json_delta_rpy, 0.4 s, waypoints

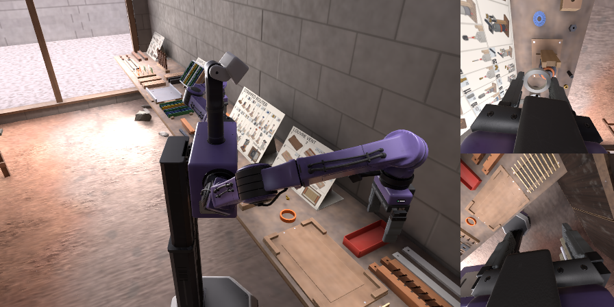R 485 -472 557, 0 0 -100, 0 -100 0, 94. L 27 793 261, 0 0 -100, -95 -31 0, 51. Base. Camera 122 -1078 1131, -1 85 -52, 100 1 -1

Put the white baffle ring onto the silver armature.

{"right": {"position": {"x": 0.2, "y": 0.0, "z": -0.1}}, "left": {"position": {"x": -61.8, "y": 33.2, "z": -51.5}, "rotation": {"roll": 0.3, "pitch": 0.3, "yaw": 0.0}, "grip": 0.43}}
